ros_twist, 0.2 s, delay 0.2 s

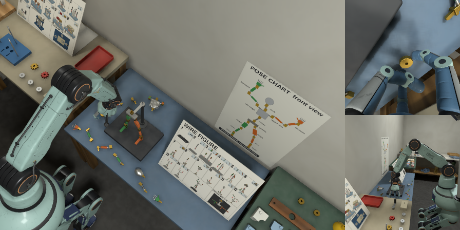R 434 73 680, -5 23 -97, -18 96 24, 41, tips 0 29 102, 25 14 146, -25 14 146. Base. Camera -13 -545 2192, 40 21 -89, 62 -78 9

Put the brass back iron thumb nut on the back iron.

twist: {linear: {x: 0.002, y: -0.001, z: 0.047}, angular: {x: 0.00, y: 0.00, z: 0.00}}
gripper: {position: 0.041}
thumb: {thumb_x: 0.000, thumb_y: 0.000, thumb_z: 0.000}
index: {index_x: 0.000, index_y: 0.000, index_z: 0.000}
middle: {middle_x: 0.000, middle_y: 0.000, middle_z: 0.000}
cmd_vel: {linear: {x: 0.000, y: 0.000}, angular: {z: 0.00}}
